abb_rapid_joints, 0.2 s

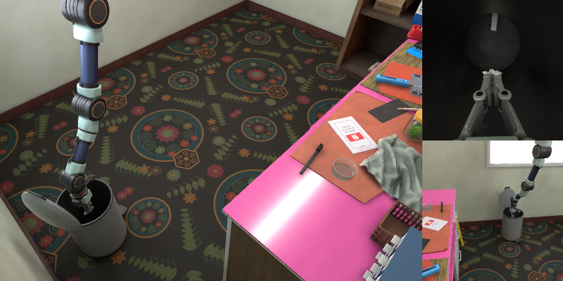R joints 9 13 33 0 -46 -15, 309 -47 284, 0 0 -100, -10 99 0, 2. Torso joints 47. Base. Camera 820 729 1546, -64 -23 -73, -33 94 0
MoveAbsJ [8.7,13.4,32.9,0.1,-46.3,-14.6], vmax, fine, tool0;
g_MoveTo 2.0;
Set_torso [47.4];
Set_base [0.0,0.0,0.0];

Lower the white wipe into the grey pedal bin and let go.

MoveAbsJ [8.7,13.5,32.8,0.1,-46.2,-14.6], vmax, fine, tool0;
g_MoveTo 40.1;
Set_base [-0.1,0.3,0.0];
